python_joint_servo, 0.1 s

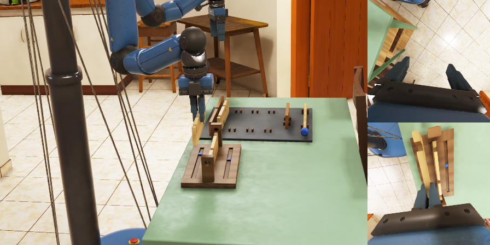R joints 60 -8 122 1 -112 54, 232 -472 156, 2 -2 -100, 92 -39 2, 9. L joints 17 26 88 0 -114 -17, 555 358 208, 0 0 -100, 0 100 0, 94. Torso joints 845. Base. Camera -169 -1976 705, 22 92 -34, 97 -25 -6
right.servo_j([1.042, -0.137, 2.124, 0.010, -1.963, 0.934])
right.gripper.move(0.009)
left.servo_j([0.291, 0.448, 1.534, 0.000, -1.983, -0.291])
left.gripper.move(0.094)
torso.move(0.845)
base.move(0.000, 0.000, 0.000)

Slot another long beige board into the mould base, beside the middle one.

right.servo_j([1.068, -0.138, 2.095, 0.002, -1.957, 0.905])
right.gripper.move(0.000)
left.servo_j([0.291, 0.449, 1.533, 0.000, -1.982, -0.291])
